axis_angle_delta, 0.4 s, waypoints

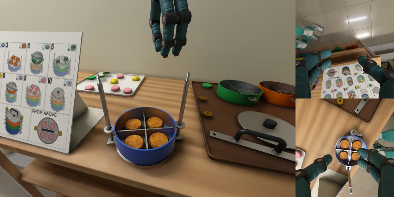R 403 -209 232, -4 -7 -100, -97 26 2, 48, tips 0 -33 145, 12 32 147, -12 32 147. L 421 362 350, 0 -1 -100, 85 52 0, 51, tips 0 35 146, 12 -34 147, -12 -34 146. Base. Head -30 30. Camera 186 -45 261, 75 -43 -50, -50 -87 0

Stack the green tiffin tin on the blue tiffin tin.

right position: -0.2 -8.9 -0.9; rotation: 0.03 -0.09 -1.00 15.8; gripper: 10.8; thumb: 0.0 -3.4 0.0; index: 0.0 3.1 0.0; middle: 0.0 3.3 0.0
left position: 0.0 -0.1 0.0; rotation: 0.25 0.76 -0.60 0.2; gripper: 5.2; thumb: 0.0 0.0 0.0; index: 0.0 0.0 0.0; middle: 0.0 0.0 0.0
base: 0.0 0.0 0.0
head: 0.1 0.0
